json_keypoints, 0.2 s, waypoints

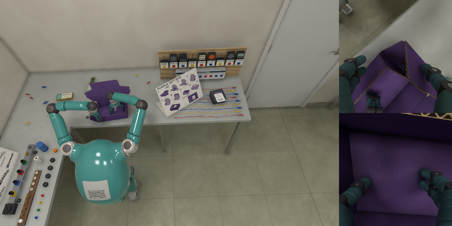R 516 -61 18, -1 1 -100, -29 96 1, 88, tips 0 -54 145, 12 51 146, -12 51 146. L 426 112 94, 23 27 -94, 61 71 35, 101, tips 0 57 147, 12 -61 147, -12 -62 147. Base. Camera -598 -571 1646, 55 2 -83, -2 -100 -4
{"right": {"points": [517.4, -61.8, 138.2, 532.0, -112.3, 17.5, 500.4, -9.1, 18.8], "thumb": [0.0, -54.1, 144.8], "index": [11.5, 51.2, 146.2], "middle": [-11.5, 50.8, 146.0]}, "left": {"points": [398.6, 79.4, 206.4, 463.0, 154.8, 115.6, 388.8, 68.8, 72.7], "thumb": [0.0, 57.3, 147.3], "index": [11.5, -60.8, 146.8], "middle": [-11.5, -61.7, 147.0]}, "base": [0.0, 0.0, 0.000]}

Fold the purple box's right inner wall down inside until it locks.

{"right": {"points": [519.7, -62.1, 121.2, 532.2, -112.6, 0.8, 501.0, -11.0, 1.8], "thumb": [0.0, -51.2, 146.0], "index": [11.5, 52.0, 146.7], "middle": [-11.5, 52.8, 147.0]}, "left": {"points": [396.0, 125.0, 207.3, 467.3, 188.9, 111.8, 376.9, 111.8, 74.1], "thumb": [0.0, 61.3, 146.3], "index": [11.5, -61.1, 146.8], "middle": [-11.5, -61.3, 147.1]}}
